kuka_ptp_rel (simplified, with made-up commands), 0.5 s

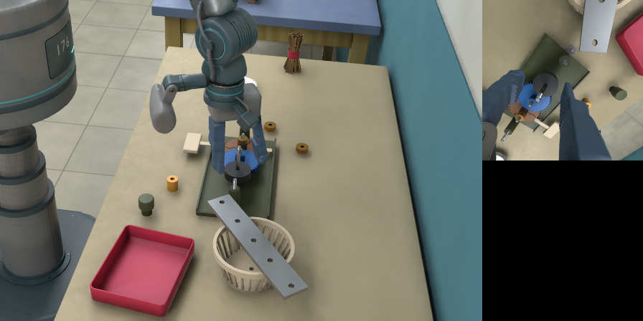R joints 28 56 94 -1 30 -141, 548 -276 82, 1 -1 -100, -91 -40 0, 63. Torso joints 256. Camera 656 -1173 771, -7 80 -60, 99 12 5

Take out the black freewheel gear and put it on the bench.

PTP_REL {A1 -0.84, A2 2.98, A3 -1.93, A4 0.15, A5 -0.87, A6 0.91}
